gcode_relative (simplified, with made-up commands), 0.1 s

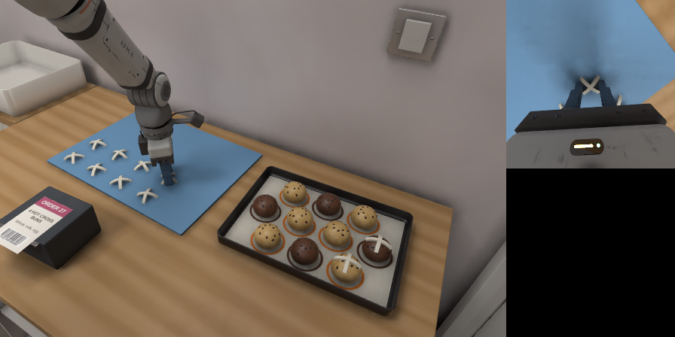R 634 112 21, 3 -4 -100, -73 -69 0, 31. Base. Camera 182 -363 558, 68 37 -63, 50 -86 4

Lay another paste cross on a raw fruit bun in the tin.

G91 G1 X0.1 Y-0.8 Z0.6 A0.0 B0.0 C0.0 S28.2
